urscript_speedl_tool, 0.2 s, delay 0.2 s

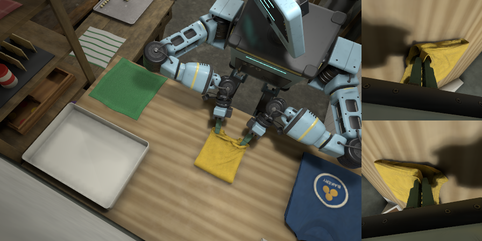R 207 950 450, -7 81 -59, 38 56 73, 4. L 317 949 392, -45 80 -39, -38 -57 -72, 4. Base. Camera 991, 4 89 46, 100 -4 0

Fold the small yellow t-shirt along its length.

speedl(in_tool([0.001, 0.001, -0.007, 0.00, 0.00, 0.00]), a=5) # right
rq_move(211) # right
speedl(in_tool([-0.001, 0.002, -0.004, 0.00, 0.00, 0.00]), a=5) # left
rq_move(221) # left
set_base([0.000, 0.000, 0.00])
